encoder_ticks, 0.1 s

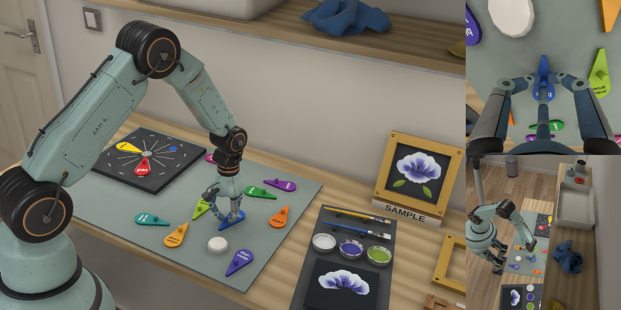R joints 18 38 104 0 32 -70, 442 -164 35, -4 -3 -100, 61 79 -5, 18, tips 0 -16 147, 15 9 147, -15 9 147. Torso joints 282. Base. Camera -472 -698 912, 73 42 -54, 50 -86 1
2254,2481,3236,2045,2410,1251,18,0,-16,147,15,9,147,-15,9,147,282,0,0,2048

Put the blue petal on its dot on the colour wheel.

2254,2486,3235,2044,2405,1251,9,0,-13,145,11,6,145,-11,6,145,282,0,0,2048
